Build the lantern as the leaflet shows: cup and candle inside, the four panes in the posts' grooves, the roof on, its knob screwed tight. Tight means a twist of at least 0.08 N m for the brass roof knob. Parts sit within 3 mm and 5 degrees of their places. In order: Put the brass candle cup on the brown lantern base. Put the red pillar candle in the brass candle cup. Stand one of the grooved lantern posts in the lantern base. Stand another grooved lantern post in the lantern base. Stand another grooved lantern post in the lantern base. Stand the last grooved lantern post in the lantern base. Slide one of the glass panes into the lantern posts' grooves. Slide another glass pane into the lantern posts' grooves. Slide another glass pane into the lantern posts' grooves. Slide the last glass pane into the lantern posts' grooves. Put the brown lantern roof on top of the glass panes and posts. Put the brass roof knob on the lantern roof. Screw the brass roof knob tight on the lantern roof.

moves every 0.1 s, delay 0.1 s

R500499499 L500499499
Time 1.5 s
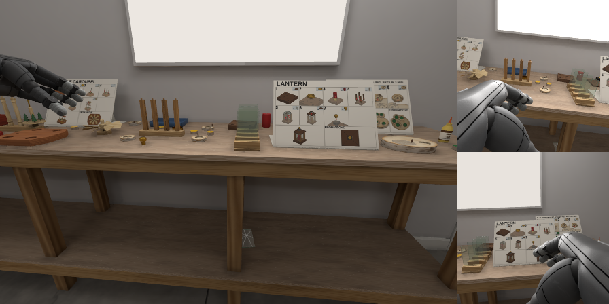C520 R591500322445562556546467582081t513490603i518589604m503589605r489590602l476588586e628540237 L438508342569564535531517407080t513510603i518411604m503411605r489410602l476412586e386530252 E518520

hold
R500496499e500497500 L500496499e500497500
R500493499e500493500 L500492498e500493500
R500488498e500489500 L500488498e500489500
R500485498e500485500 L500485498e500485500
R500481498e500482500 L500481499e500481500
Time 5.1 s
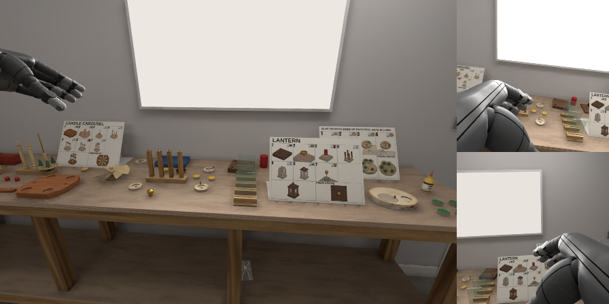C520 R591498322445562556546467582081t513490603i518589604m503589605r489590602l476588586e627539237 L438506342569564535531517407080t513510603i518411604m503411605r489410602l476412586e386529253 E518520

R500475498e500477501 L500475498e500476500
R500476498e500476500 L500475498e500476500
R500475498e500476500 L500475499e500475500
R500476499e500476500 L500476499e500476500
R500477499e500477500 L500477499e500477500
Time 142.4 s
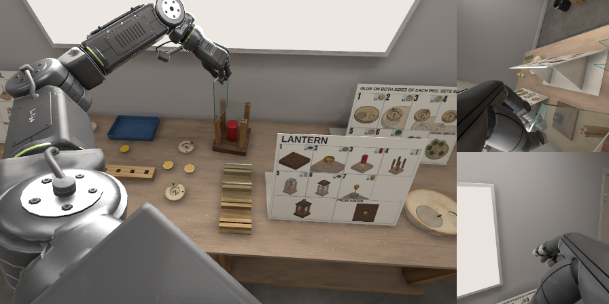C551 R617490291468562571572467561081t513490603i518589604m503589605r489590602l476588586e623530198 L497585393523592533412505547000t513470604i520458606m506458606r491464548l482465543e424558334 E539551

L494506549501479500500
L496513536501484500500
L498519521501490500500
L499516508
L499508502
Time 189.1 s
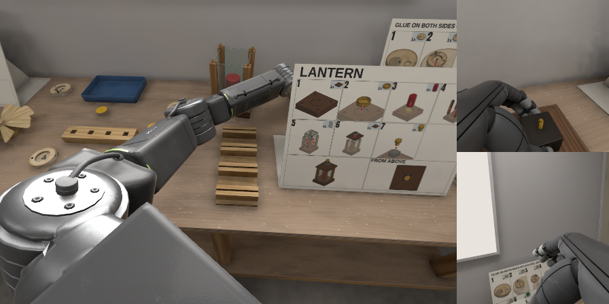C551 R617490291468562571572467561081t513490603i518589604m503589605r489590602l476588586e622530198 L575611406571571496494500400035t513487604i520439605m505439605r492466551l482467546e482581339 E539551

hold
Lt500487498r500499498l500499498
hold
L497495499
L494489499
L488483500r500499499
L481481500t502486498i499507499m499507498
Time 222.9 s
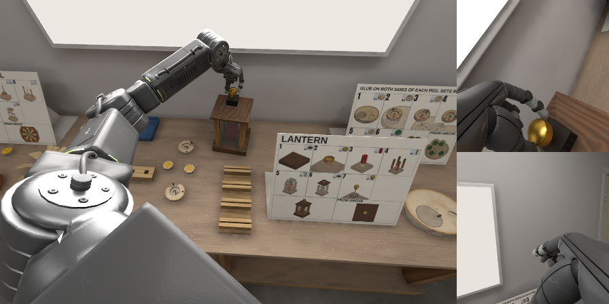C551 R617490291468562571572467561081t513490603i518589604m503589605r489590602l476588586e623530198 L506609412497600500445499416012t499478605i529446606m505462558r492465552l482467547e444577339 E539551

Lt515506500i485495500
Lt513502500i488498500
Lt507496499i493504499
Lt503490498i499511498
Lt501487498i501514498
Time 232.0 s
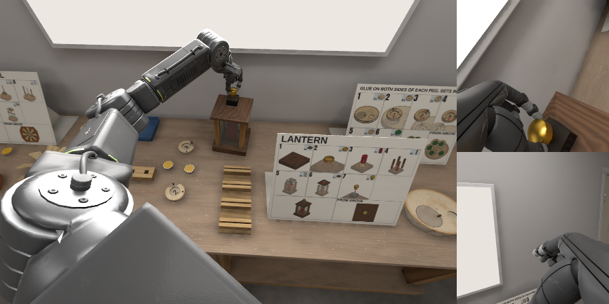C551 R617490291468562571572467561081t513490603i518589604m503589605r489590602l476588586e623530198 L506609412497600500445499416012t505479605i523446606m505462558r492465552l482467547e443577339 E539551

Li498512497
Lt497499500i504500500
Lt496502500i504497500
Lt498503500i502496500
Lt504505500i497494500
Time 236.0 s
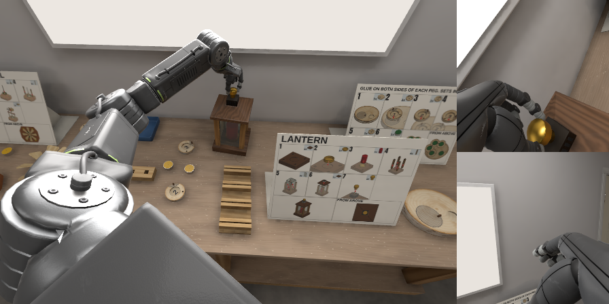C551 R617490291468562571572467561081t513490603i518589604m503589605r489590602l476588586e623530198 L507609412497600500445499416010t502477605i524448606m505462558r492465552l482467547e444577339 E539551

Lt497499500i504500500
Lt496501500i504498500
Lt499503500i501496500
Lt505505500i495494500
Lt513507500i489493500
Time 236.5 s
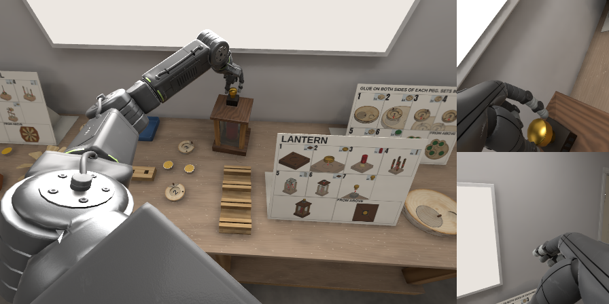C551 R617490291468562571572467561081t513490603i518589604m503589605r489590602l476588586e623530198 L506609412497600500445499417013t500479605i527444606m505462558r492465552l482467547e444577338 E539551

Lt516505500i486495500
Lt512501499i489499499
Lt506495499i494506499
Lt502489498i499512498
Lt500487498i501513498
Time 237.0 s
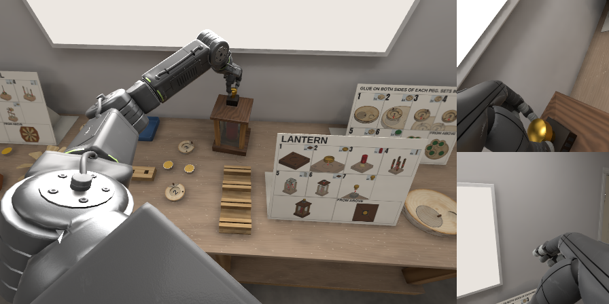C551 R617490291468562571572467561081t513490603i518589604m503589605r489590602l476588586e623530198 L506609412497600500445499417016t515482604i513443605m505462558r492465552l482467547e444577339 E539551

Lt498488498i502512497
Lt497488498i503511497
Lt496488498
Lt496487498i504512497
Lt496486498i504512497
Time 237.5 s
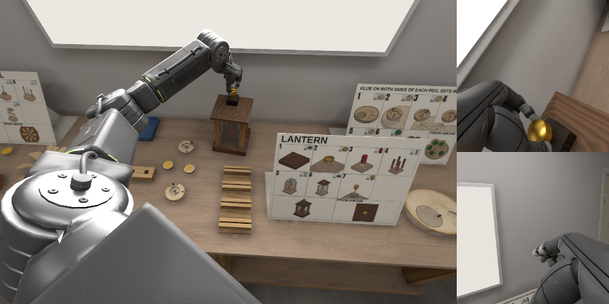C551 R617490291468562571572467561081t513490603i518589604m503589605r489590602l476588586e623530198 L507609412497600500445499416015t511481605i516444606m505462558r492465552l482467547e443577339 E539551

Lt496485498i504513497
Lt497485498i503513497
Lt499484498i501513497
Li499513497
L499500499t497498500i503501500
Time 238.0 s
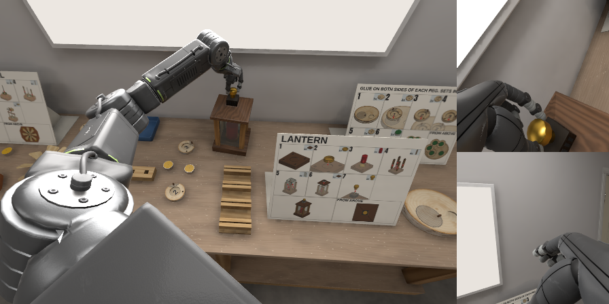C551 R617490291468562572572467561081t513490603i518589604m503589605r489590602l476588586e623530198 L507609412497600500445499416009t501477605i525448606m505462558r492465552l482467547e444577339 E539551

Lt496501500i504498500
Lt497502500i503497500
Lt502504500i498494500
Lt510507500i491493500
Lt515507500i486494500
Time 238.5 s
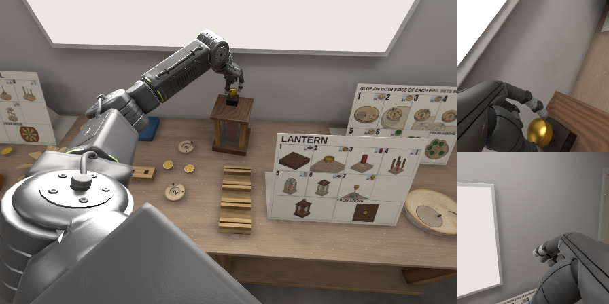C551 R617490291468562571572467561081t513490603i518589604m503589605r489590602l476588586e623530198 L506609412497600500445499417015t502480605i525443606m505462558r492465552l482467547e443577338 E539551

Lt514503499i487498499
Lt509498499i493503499
Lt504491498i498509498
Lt501487498i501513498
Lt498488498
Lt497489498i502511497
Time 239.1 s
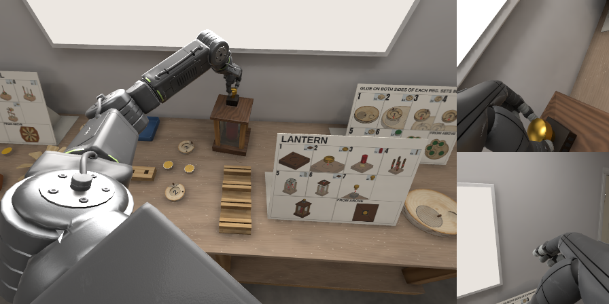C551 R617490291468562571572467561081t513490603i518589604m503589605r489590602l476588586e623530198 L506609412497600500445499417015t515481604i513444605m505462558r492465552l482467547e443577339 E539551

Lt497488498i503511497
Lt496488498i504512497
Lt496487498i504512497
Lt496486498i504513497
Lt497485498i503513497
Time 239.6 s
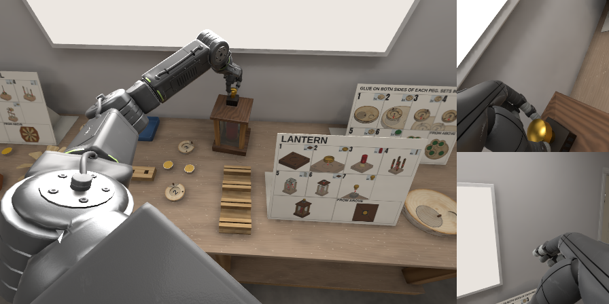C551 R617490291468562571572467561081t513490603i518589604m503589605r489590602l476588586e623530198 L506609412497600500445499416014t509480605i518445606m505462558r492465552l482467547e443577339 E539551

Lt498485498i501513497
Lt500485498i499513497
Lt497497500i503502500
Lt496500500i504499500
Lt496501500i504497500
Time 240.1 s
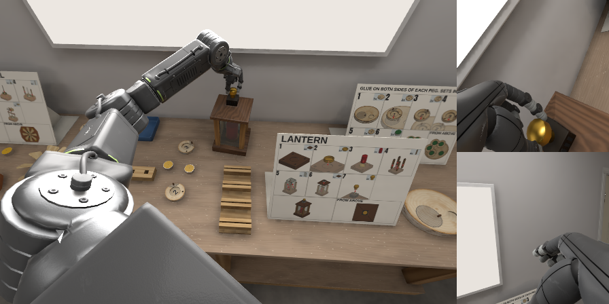C551 R617490291468562572572467561081t513490603i518589604m503589605r489590602l476588586e623530198 L506609412497600500445499416009t501477605i526448606m505462558r492465552l482467547e443577339 E539551

Lt500503500i500496500
Lt507506500i494494500
Lt513507500i487494500
Lt515505500i485495500
Lt511500499i490500499
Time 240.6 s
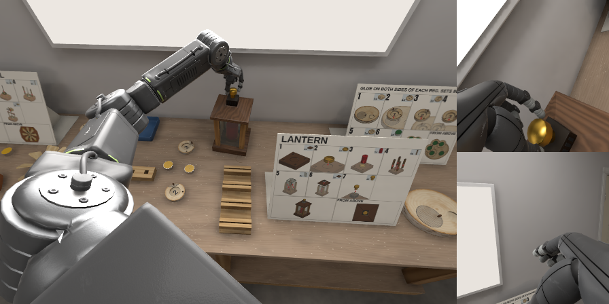C551 R617490291468562571572467561081t513490603i518589604m503589605r489590602l476588586e623530198 L506609412497600500445499417017t505482605i522442606m505462558r492465552l482467547e443577338 E539551

Lt506493499i496507499
Lt502488498i501512498
Lt500487498i501513498
Lt497489498i502512497
Lt497489498
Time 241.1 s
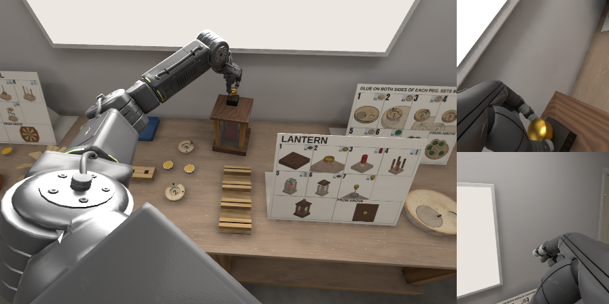C551 R617490291468562571572467561081t513490603i518589604m503589605r489590602l476588586e623530198 L506609412497600500445499417015t515481605i513444606m505462558r492465552l482467547e443577339 E539551

Lt496488498i504512497
Lt496487498i505512497
Lt496486498
Lt496485497i503513496
Lt498485498i502513497
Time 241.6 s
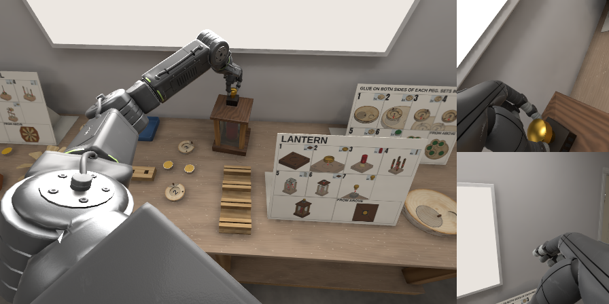C551 R617490291468562571572467561081t513490603i518589604m503589605r489590602l476588586e623530198 L506609412497600500445499417014t509480605i519445606m505462558r492465552l482467547e443577339 E539551

Lt499485498i501514497
hold
Lt496499500i503500500
Lt496502500i504497500
Lt498503500i502496500
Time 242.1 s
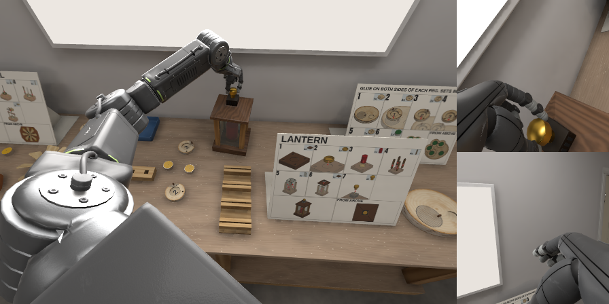C551 R617490291468562572572467561081t513490603i518589604m503589605r489590602l476588586e623530198 L506609412497600500445499416008t500476605i526449606m505462558r492465552l482467547e443577339 E539551

Lt504505500i497494500
Lt511507500i489493500
Lt515506500i485494500
Lt513502499i488498499
Lt508496499i494504499
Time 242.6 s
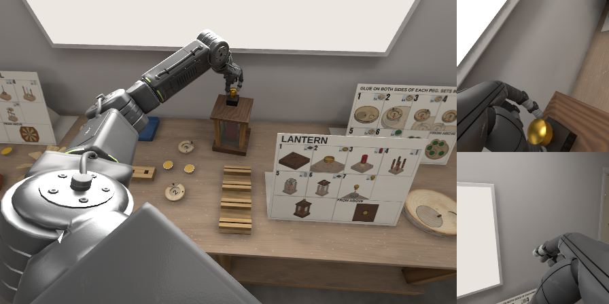C551 R617490291468562571572467561081t513490603i518589604m503589605r489590602l476588586e623530198 L506609412497600500445499417020t511484605i516440606m505462558r492465552l482467547e443577338 E539551

Lt503490498i499511498
Lt501487498i501513498
Lt498488498i502512497
Lt497489498
Lt496488498i503511497
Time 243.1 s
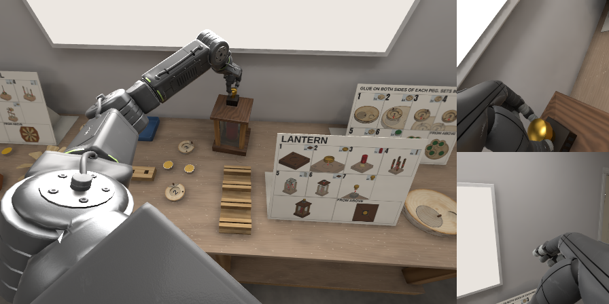C551 R617490291468562571572467561081t513490603i518589604m503589605r489590602l476588586e623530198 L506609412497600500445499417015t515481604i513444606m505462558r492465552l482467547e443577339 E539551

Lt496488498i504512497
Lt496487498i505512497
L499500499t496486498i504513497
Lt497485498i502513497
Lt499485498i501513497
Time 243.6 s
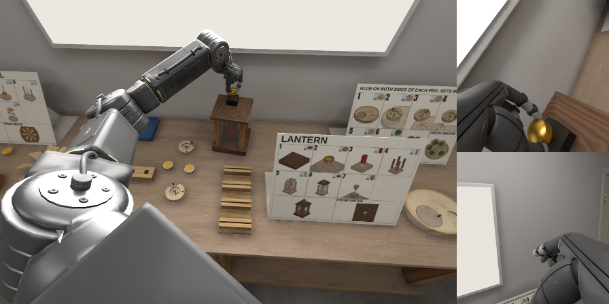C551 R617490291468562571572467561081t513490603i518589604m503589605r489590602l476588586e623530198 L506609412497600500445499416013t506479605i522446606m505462558r492465552l482467547e443577339 E539551

Lt501485498
Lt497498500i503501500
Lt496501500i503498500
Lt497502500i503497500
Lt501504500i499495500
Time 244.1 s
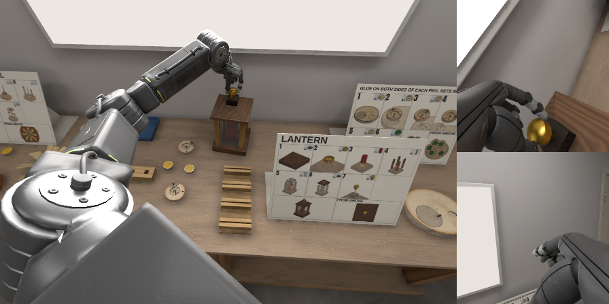C551 R617490291468562571572467561081t513490603i518589604m503589605r489590602l476588586e623530198 L506609412497600500445499416010t499477605i528448606m505462558r492465552l482467547e443577339 E539551

Lt508506500i492493500
Lt514507500i486494500
Lt515505500i486496500
Lt510499499i491502499
Lt504492499i497508499
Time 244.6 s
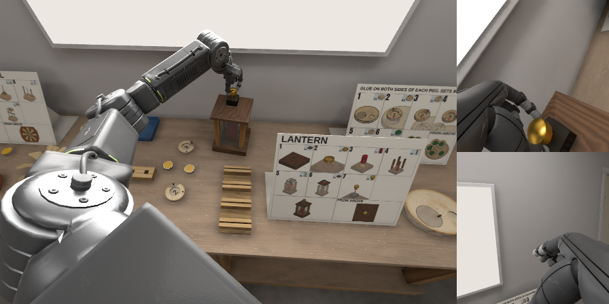C551 R617490291468562571572467561081t513490603i518589604m503589605r489590602l476588586e623530198 L506609412497600500445499417020t511484605i516440606m505462558r492465552l482467547e443577338 E539551

Lt501487498i501513498
Lt498488498i502513497
hold
Lt497489498i503511497
Lt496488498i504511497
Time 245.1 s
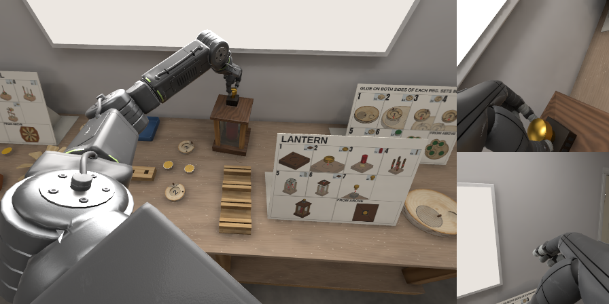C551 R617490291468562571572467561081t513490603i518589604m503589605r489590602l476588586e623530198 L506609412497600500445499417015t514481605i513444605m505462558r492465552l482467547e443577339 E539551

Lt496487498i505512497
Lt496486498i504512497
Lt497485498i503513497
Lt498485498i502513497
Lt500485498i501513497
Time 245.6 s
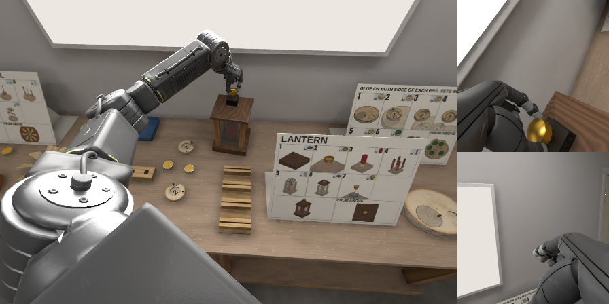C551 R617490291468562572572467561081t513490603i518589604m503589605r489590602l476588586e623530198 L506609412497600500445499416012t505479605i522446606m505462558r492465552l482467547e443577339 E539551

Lt497497500i504503500
Lt496500500i503500500
Lt496502500i503497500
Lt499502500i501496500
Lt505505500i495494500
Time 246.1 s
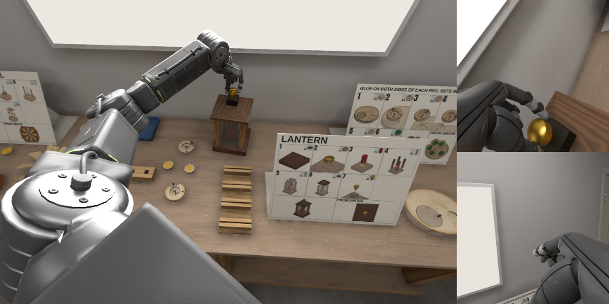C551 R617490291468562571572467561081t513490603i518589604m503589605r489590602l476588586e623530198 L506609412497600500445499416011t498478605i529447606m505462558r492465552l482467547e443577339 E539551

Lt512507500i488493500
Lt516506500i485495500
Lt512502499i489499499
Lt507495499i495506499
Lt502489498i499512498
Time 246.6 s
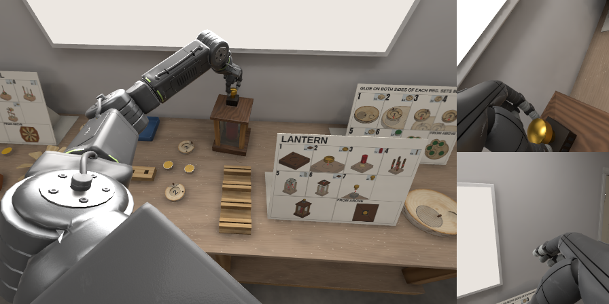C551 R617490291468562571572467561081t513490603i518589604m503589605r489590602l476588586e623530198 L506609412497600500445499417020t515484605i513440605m505462558r492465552l482467547e443577339 E539551

Lt500487498i501513498
Lt498488498
Lt497489498i503511497
Lt496488498i504511497
Lt496488498i505512497
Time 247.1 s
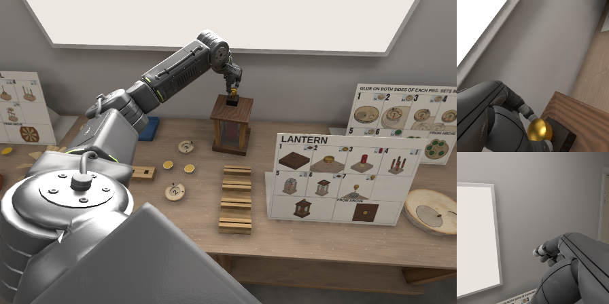C551 R617490291468562571572467561081t513490603i518589604m503589605r489590602l476588586e623530198 L506609412497600500445499417015t514481605i514444606m505462558r492465552l482467547e443577339 E539551

Lt496486498i505512497
Lt496485498i503513497
Li502513497
Lt499485498i500513497
Li499513496
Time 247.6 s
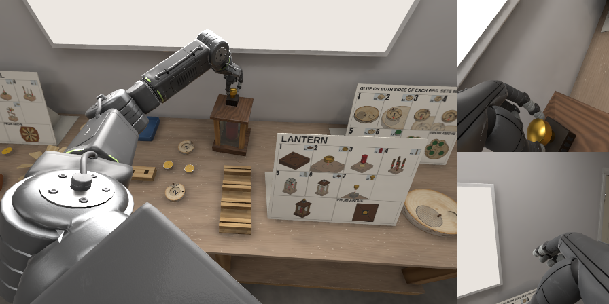C551 R617490291468562572572467561081t513490603i518589604m503589605r489590602l476588586e623530198 L506609412497600500445499416010t503478605i524447606m505462558r492465552l482467547e443577339 E539551

Lt496498500i503501500
Lt496501500i504498500
Lt497502500i503497500
Lt503505500i498494500
Lt510507500i491493500
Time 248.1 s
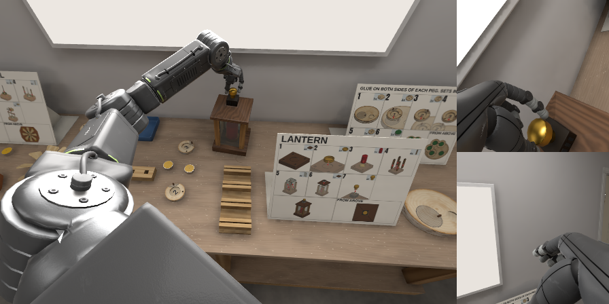C551 R617490291468562571572467561081t513490603i518589604m503589605r489590602l476588586e623530198 L506609412497600500445499416011t498478605i529446606m505462558r492465552l482467547e443577339 E539551

Lt515507500i486494500
Lt514503500i487498500
Lt508497499i492503499
Lt504491498i498509498
Lt501487498i501513498
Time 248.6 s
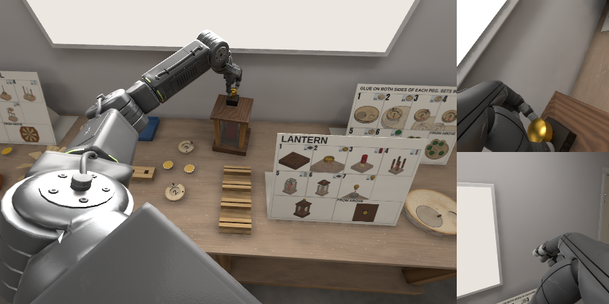C551 R617490291468562571572467561081t513490603i518589604m503589605r489590602l476588586e623530198 L506609412497600500445499417016t515481604i513443605m505462558r492465552l482467547e443577338 E539551

Lt498488498i502512498
Lt497489498
Lt497488498i503511497
Lt496488498i504512497
Lt496487498i505512497
Lt496486498i504513497
